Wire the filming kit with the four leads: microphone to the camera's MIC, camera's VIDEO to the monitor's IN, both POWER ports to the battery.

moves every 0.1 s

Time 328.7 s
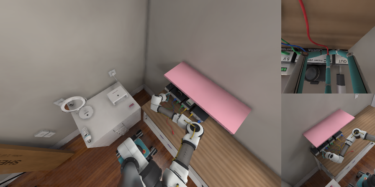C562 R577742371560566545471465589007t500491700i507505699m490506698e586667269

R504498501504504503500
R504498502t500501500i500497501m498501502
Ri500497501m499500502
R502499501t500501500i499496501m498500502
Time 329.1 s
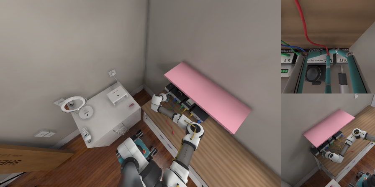C562 R578741371560566545474462589010t500490700i509504701m488507700e587668268

Rt500502499i497496499
Rt500504499i494497498
Rt500506498i493499497m501500499
R500499501501501500500
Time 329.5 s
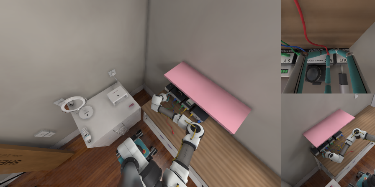C562 R578741371560566545474462589009t500491700i508504700m488506700e587668268

R501498502502503501500
R502498502504504502500
R502497503505505503500
R503497503505506504500t500500501i497499499
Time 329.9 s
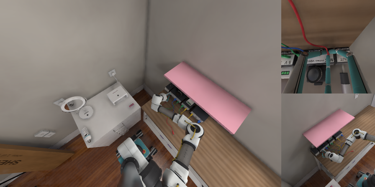C562 R578741372560566545479458588009t500491700i509504700m488507700e587669268

R503497503504505503500i496498499
Rt500501500i494499498
Rt500504498i491500498
Ri489501497
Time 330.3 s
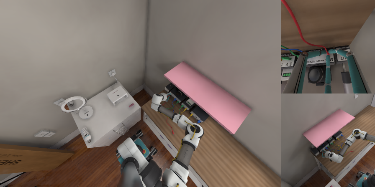C562 R578741372560566545483455588010t500489700i509503700m489506700e587670268

Rt500506497i488502497
hold
Rt500506500i495499500
Rt500503501i494498500
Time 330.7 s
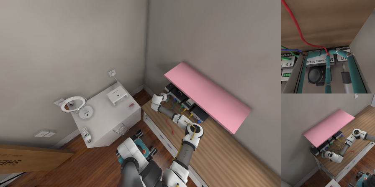C562 R578741372560566545484455588010t500490700i509506701m489506700e587670267

R502498501t500503501
Rt500506499i492496497
Rt500509498i491495497
Rt500511497
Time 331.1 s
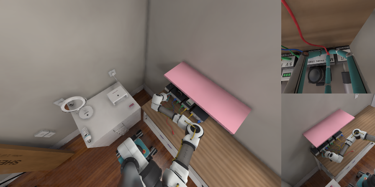C562 R578741372560566545484455588010t500490702i508505701m489506700e587670267

hold
hold
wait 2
R502498503496495496500
R503498504492490493500e498488504
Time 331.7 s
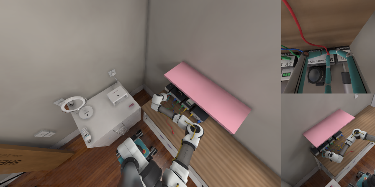C562 R579741372560566545481457588009t500490701i508506701m489506700e587670268

R503498504492490493500
hold
hold
hold
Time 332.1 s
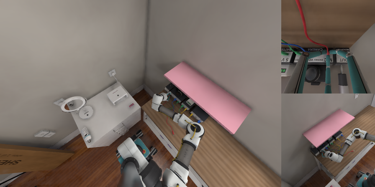C562 R579741373559566545473464589009t500491701i508506701m489506699e587667268

R501497502500500499500
hold
Rt500497499i504502500m495503500
Ri505503500m496502499
Rt500497499i505503500m495503500
Rt500496499i501501500m499501500
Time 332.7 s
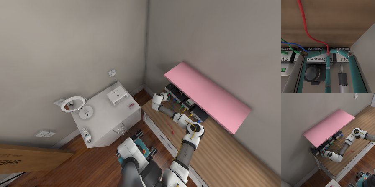C562 R580741373560566545473464589018t500487700i513509701m485509699e586667268

Rt500494500i498499500
Rt500496500i498499499
Rt500499500i500499499
R499499500t500502500
Ri502500499
hold
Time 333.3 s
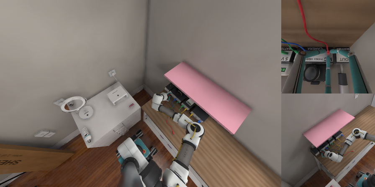C562 R580741373560566545473464589020t500484700i512508700m484509699e586667268

Rt500500499
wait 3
R496500497501499497500
R493502495502498495500
R491503493502498494500
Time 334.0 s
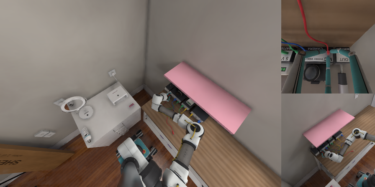C562 R579741373561564546471464589020t500484699i513508700m484509699e586667268

R491502494502498495500
R493501495502499496500
hold
hold
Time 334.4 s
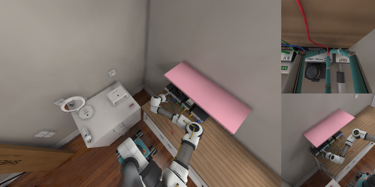C562 R577741371563560549468463587020t500484699i513508700m484509699e586668268

hold
hold
R500499501
R501499502
hold
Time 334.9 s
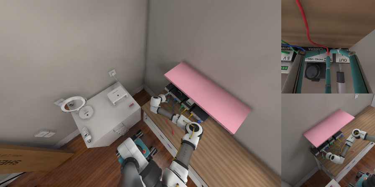C562 R577741371563560549468463587020t500484699i513508700m484509699e586669269

hold
hold
hold
Rt500510499i486492495m504497500
hold
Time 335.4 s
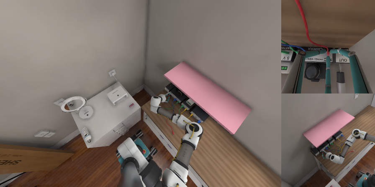C562 R578741372563560549468463587016t500486699i510506699m485509699e586669269

Rt500510498i488493495
Rt500512497i488491494
Ri488489493
Ri489487493
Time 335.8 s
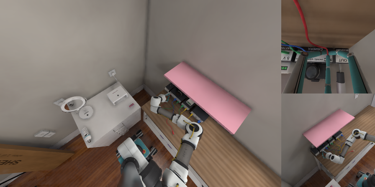C562 R577741371563560549468463587007t500492699i504506697m488506699e586669269

Ri490485493
Ri492483493
Ri492482493
hold
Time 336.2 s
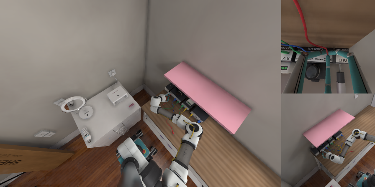C562 R578741372563560549468463587006t500491700i505504697m488506699e586669269

hold
R501499501
R502500502501501501500
R503500503
R504500504501501501500
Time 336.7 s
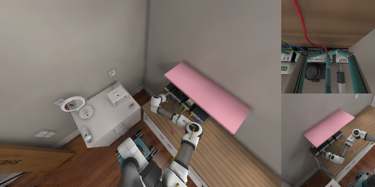C562 R578742372563560549469462587007t500490700i505502696m488506699e586669269

hold
R504499503501501500500
hold
Ri489497497
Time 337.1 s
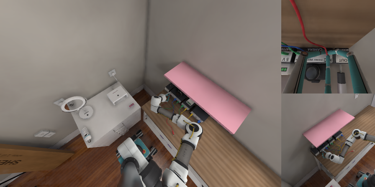C562 R578742372563560549470462587007t500489700i505501696m488506699e586669269

Ri488498497
Ri488498497
Ri489494497m501500501
Ri490491496m503499500
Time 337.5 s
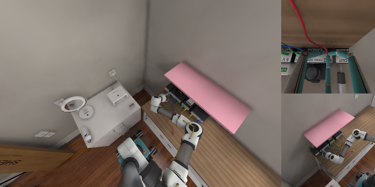C562 R578742373563560549470461587007t500491700i502505696m487507700e586669269

Ri491488495m504499500
R505498503
R506498504
R507498505
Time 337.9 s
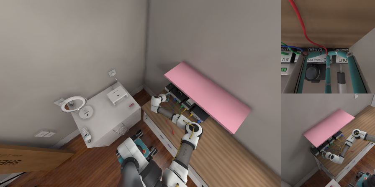C562 R578742373563560549470461587006t500490700i503504696m488507700e586669269

R508498505
Rm500500499
hold
Rm500500498
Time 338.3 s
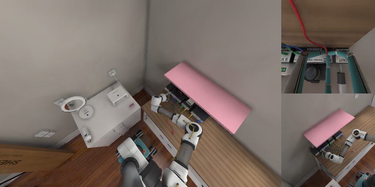C562 R579742373563561549470461587006t500490700i503503696m488507699e586669269

hold
Rm501500499
R505498502500500499500m501500501
R503498501
R501498499
R498497497499499498500
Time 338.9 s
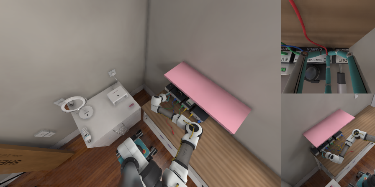C562 R579742373563561549469462587006t500490700i502503696m488507699e586669269

R497497496
R497497496e500496500
hold
hold
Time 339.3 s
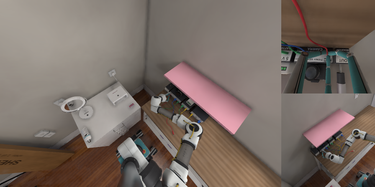C562 R578742372563560549468463587006t500491700i502505696m488507700e586669268

Ri491489495m500498500
Ri492490496
Ri493491496m501497499
Rt500492500i507504499
Rt500493499i506503498
Ri506503499m502499500
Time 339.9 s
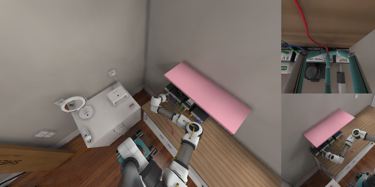C562 R578742372563560549468463587011t500486699i507507695m489505699e586668269

Rt500498500i505502502m500501501
Rt500501500i503500503
Rt500502501i501498503m499502500
Ri500498502
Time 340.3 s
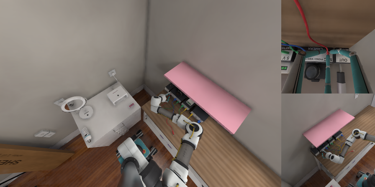C562 R578742372563560549468463587015t500485699i511509698m489506700e586668269

hold
Rt500501500
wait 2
R496489493500504500500
R493480486500509500500
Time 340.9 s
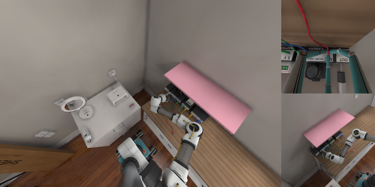C562 R578740371564560548470463588014t500487700i511507699m489507699e586668269

R491477478500515501500
R491481473500521501500
R493488469500524501500e486505510
R494492468500526501500e484507511
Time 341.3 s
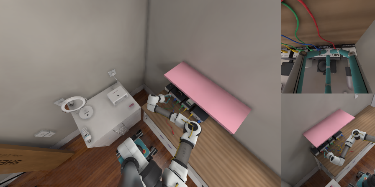C562 R576735361572561533490462592014t500487700i511507699m489507699e583668271

R496494467500526501500
R496496467499527501500e485504510
R497497467499527501500e486494510
R498498467499527501500e486484511
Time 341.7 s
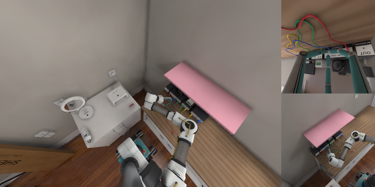C562 R576734349577562510518463591014t500487700i511507699m489507699e579669273

R498498467500526501500e488479510
R499498466500526501500e491480508
R499498465500526501500e492479507
R501498465500527502500e494477506
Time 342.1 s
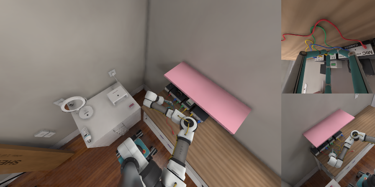C562 R576734336577563488544463582014t500487700i511507699m489507699e576663276

R501498465500527502500e495476504
R501499465500527502500e497480503
R501499465499526502500e500482500
R502499464499526502500e503485499
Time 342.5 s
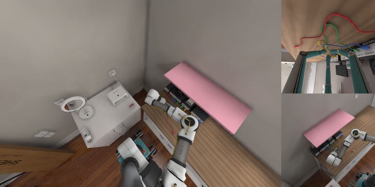C562 R576734324568565466566464566014t500487700i511507699m489507699e575655277

R502499464500526502500e504482498
R503500464500526501500e504476496
R503500463500527501500e503473496
R503500463500527501500e504472494
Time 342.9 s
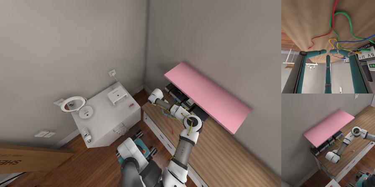C562 R576734311555565448583465544014t500487700i511507699m489507699e576648276

R503500463500527502500e510480491
R503501463500527502500e517488487
R503502462500526502500
R504503462500526502500e523493483
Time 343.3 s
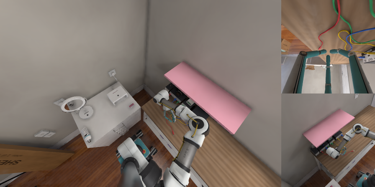C562 R576735298536566435593467518014t500487700i511507699m489507699e581642272

R504504462500526502500e521488482
R504505462500526502500e523491480
R503505466500524501500e523496480
R502505470500521501500e523500480
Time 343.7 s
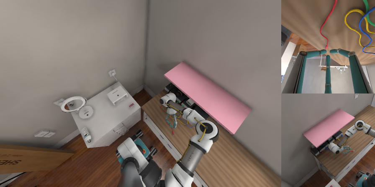C562 R576737286516567427594468491014t500487700i511507699m489507699e588638266

R501504477500516501500e518501484
R500503483500511501500
R500502490
R499501495499503500500
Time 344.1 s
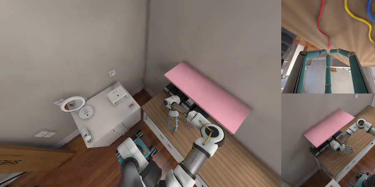C562 R576738280506567426593469480014t500487700i511507699m489507699e593638261

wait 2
R499499501500500500500
hold
R500501498
R501505493
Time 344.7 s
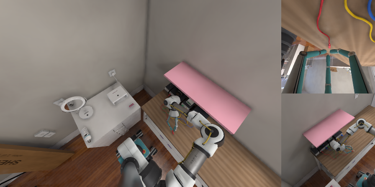C562 R576738280506567426593469479014t500487700i511507699m489507699e593638261

R502510489
R502514488
R502516489501501500500
R501516492
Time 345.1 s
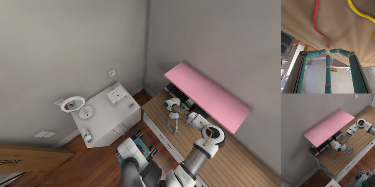C562 R577743277505567426593469479014t500487700i511507699m489507699e595640259

R500514495
R499512498
R499509500
hold
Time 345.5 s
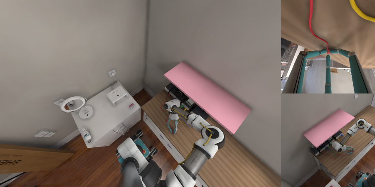C562 R577747276505567426593469478014t500487700i511507699m489507699e596643259

hold
Rt500499500i501499501
Rt500498500i502498501
Ri503497502
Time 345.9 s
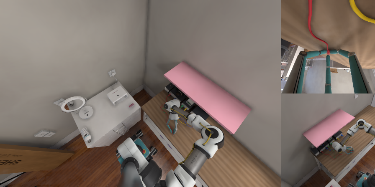C562 R578747276505567426593469478013t500487699i510507699m489507699e596643259

Rt500497500i505496502
R499501499t500497501i506496502
R499502499i508496501
hold
Rt500501500i502501499
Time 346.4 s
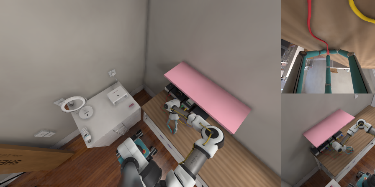C562 R578747276505567426593469478013t500487699i510506699m489507699e596643259

Rt500501501i504501500
Ri505501500
R499502499t500499502i506500501
Rt500497502i507498502
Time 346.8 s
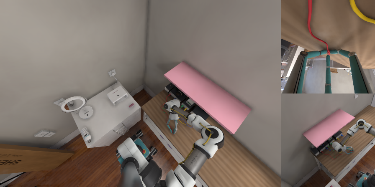C562 R578748276505567426593470478012t500489700i511508699m489507699e596643259

Rt500495502i508497503
Rt500516494i487487493
Rt500517494i487488493
Ri489489494
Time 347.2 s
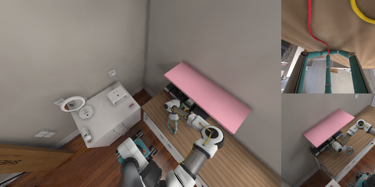C562 R577748276505567426593470478009t500493698i508508698m489507699e596643259

Rt500511496i491486495
Rt500510497
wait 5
R500496499
R499492500500499500500
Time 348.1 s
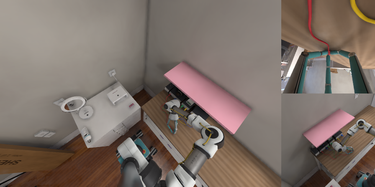C562 R578748275505567426593470478009t500493699i508509698m489507699e596643259

R498486503500494500500
R496481506500488499500
R494481510500482499500
R494484512499478499500
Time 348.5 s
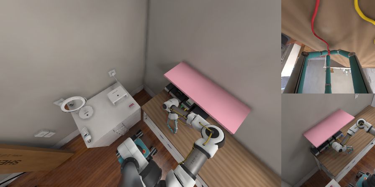C562 R577743277513567427594469488009t500493699i509509698m489507699e594640260

R493488514499476500500e481491516
R493491515499475500500
R493493516500475500500
R493494516500475500500
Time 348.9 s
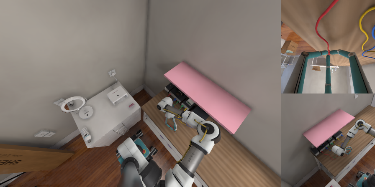C562 R577740282532567433594469514009t500493699i509509698m489507699e588637265

R494495517500474500500
R494495517500474499500
R493496518500474499500
R493496518500475499500
